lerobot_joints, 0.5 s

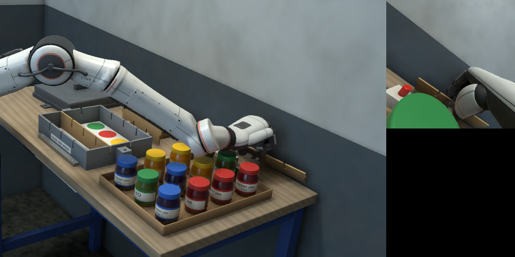R joints 22 57 63 100 43 -136, 959 -186 41, 63 13 -76, 74 18 65, 0, tips 22 56 176, 34 74 178, 9 76 177, -14 58 85, -30 57 77. Torso joints 401. Base. Camera 9 -1335 690, 49 79 -38, 87 -48 12
{"j1.pos": 22.4, "j2.pos": 57.3, "j3.pos": 62.9, "j4.pos": 99.8, "j5.pos": 42.7, "j6.pos": -135.9, "grip.pos": 0, "thumb_x.pos": 21.5, "thumb_y.pos": 55.7, "thumb_z.pos": 176.1, "index_x.pos": 34.2, "index_y.pos": 74.3, "index_z.pos": 178.0, "middle_x.pos": 8.9, "middle_y.pos": 75.9, "middle_z.pos": 177.0, "ring_x.pos": -13.9, "ring_y.pos": 57.7, "ring_z.pos": 85.3, "little_x.pos": -30.1, "little_y.pos": 57.2, "little_z.pos": 76.7, "t1.pos": 401.1, "forward.pos": 0.0, "left.pos": 0.0, "turn_left.pos": 0.0}

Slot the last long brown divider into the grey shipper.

{"j1.pos": 22.4, "j2.pos": 52.7, "j3.pos": 62.3, "j4.pos": 93.4, "j5.pos": 40.8, "j6.pos": -127.0, "grip.pos": 0, "thumb_x.pos": 24.6, "thumb_y.pos": 80.9, "thumb_z.pos": 165.8, "index_x.pos": 30.2, "index_y.pos": 61.2, "index_z.pos": 173.1, "middle_x.pos": 8.0, "middle_y.pos": 65.6, "middle_z.pos": 171.9, "ring_x.pos": -13.9, "ring_y.pos": 59.1, "ring_z.pos": 80.3, "little_x.pos": -30.5, "little_y.pos": 58.9, "little_z.pos": 72.1, "t1.pos": 401.1, "forward.pos": 0.0, "left.pos": 0.1, "turn_left.pos": 0.0}
